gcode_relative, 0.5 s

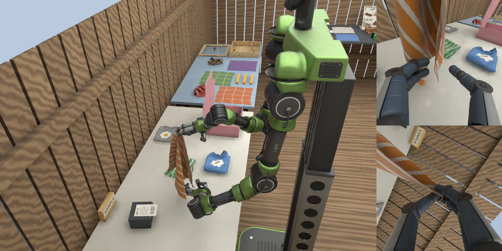R 539 41 451, 93 19 -31, 15 57 81, 0, tips 0 -4 145, 12 0 147, -12 4 147. L 478 82 139, 58 -74 -34, -79 -61 0, 38, tips 0 28 145, 12 -27 146, -12 -27 146. Base. Camera 152 1161 1299, 24 -79 -56, -97 -24 -7

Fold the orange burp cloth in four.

T2 G91 G1 X3.3 Y-0.6 Z-0.3 A0.0 B0.0 C0.0 S23.2
T2 M100 (thumb) 0.0 -5.7 0.0
T2 M100 (index) 0.0 5.9 0.0
T2 M100 (middle) 0.0 7.3 0.0
